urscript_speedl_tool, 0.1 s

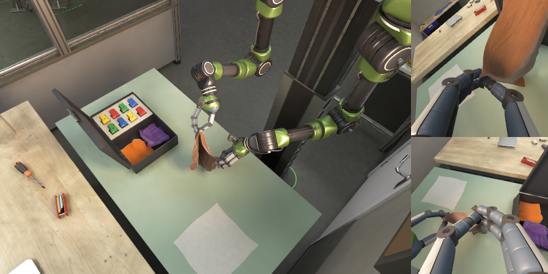R -3 920 650, -35 70 -63, -89 -4 45, 0, tips 0 -5 146, 12 4 147, -12 4 147. L 91 1039 556, -75 56 -35, -7 46 88, 0, tips 0 8 146, 12 -2 148, -12 -4 148. Base. Camera 2084, 2 83 55, 100 -3 0

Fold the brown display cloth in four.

speedl(in_tool([-0.019, 0.018, -0.001, 0.08, -0.10, 0.70]), a=5) # right
rq_move(255) # right
set_thumb([0.000, 0.000, 0.000]) # right
set_index([0.000, 0.000, 0.000]) # right
set_middle([0.000, 0.000, 0.000]) # right
speedl(in_tool([0.009, -0.016, -0.024, -0.11, 0.01, 0.33]), a=5) # left
rq_move(255) # left
set_thumb([0.000, 0.000, 0.000]) # left
set_index([0.000, 0.000, 0.000]) # left
set_middle([0.000, 0.000, 0.000]) # left
set_base([0.000, 0.000, 0.00])
